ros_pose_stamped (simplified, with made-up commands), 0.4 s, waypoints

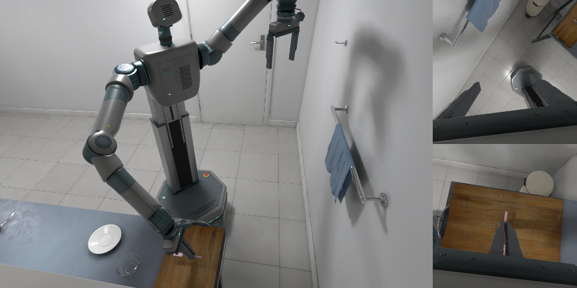R 739 -346 54, 24 24 -94, 71 -70 0, 5. L 516 324 637, 0 0 -100, 0 -100 0, 128. Camera 1262 -504 1070, -66 41 -63, 57 82 -6
right_pose: {position: {x: 0.7393, y: -0.3459, z: 0.0537}, orientation: {x: -0.909, y: -0.379, z: -0.161, w: 0.067}}
right_gripper: {position: 0.0053}
left_pose: {position: {x: 0.5161, y: 0.3239, z: 0.6371}, orientation: {x: 1.000, y: 0.001, z: -0.001, w: 0.000}}
left_gripper: {position: 0.1280}

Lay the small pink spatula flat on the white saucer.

right_pose: {position: {x: 0.6135, y: -0.4542, z: 0.0922}, orientation: {x: -0.909, y: -0.379, z: -0.160, w: 0.068}}
right_gripper: {position: 0.0061}
left_pose: {position: {x: 0.5154, y: 0.3232, z: 0.6374}, orientation: {x: 1.000, y: 0.001, z: 0.000, w: 0.000}}
